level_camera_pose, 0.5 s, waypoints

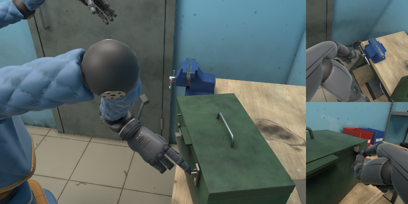R 62 536 474, 62 78 -2, 37 -31 -87, 0, tips 36 78 94, 29 109 121, 6 40 65, -13 38 60. L -180 281 958, 56 61 -57, -41 -39 -82, 96, tips 17 13 122, 29 -106 124, 6 -107 125, -18 -107 121. Camera 650, 0 57 82, 100 0 0
R515634369562578498537469413000t500500500i500500500m500500500r500500500 L455570490556561443459461418096t500500500i500500500m500500500r500500500

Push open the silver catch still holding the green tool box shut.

R516637362562578498537469412000t500500501i500502499
